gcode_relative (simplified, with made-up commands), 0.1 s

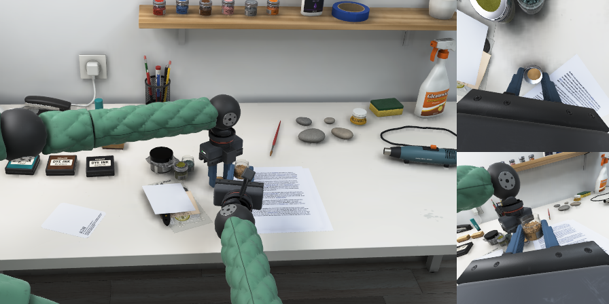R 969 -89 887, 83 56 0, 56 -83 0, 34. L 1038 31 770, 0 0 -100, 97 -23 0, 36. Camera -75 -838 1754, 67 51 -54, 63 -78 5

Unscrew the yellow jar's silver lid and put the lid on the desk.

T1 G91 G1 X0.0 Y0.0 Z0.0 A0.0 B0.0 C0.0 S24.8
T2 G91 G1 X-0.1 Y-0.6 Z-1.1 A0.0 B0.0 C0.0 S48.2
